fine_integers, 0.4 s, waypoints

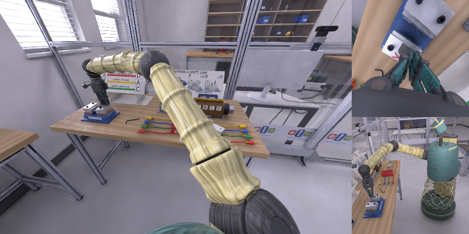R 988 -184 113, 1 0 -100, 84 -55 1, 5. Base. Head -42 34. Camera 116 -60 482, 62 -55 -56, -67 -74 0
98816,-18374,11295,27587,14913,69,523,0,0,0,-7335,5929

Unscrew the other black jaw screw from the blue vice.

98846,-18430,11352,18974,25050,5,2,12,1,4,-7330,5928
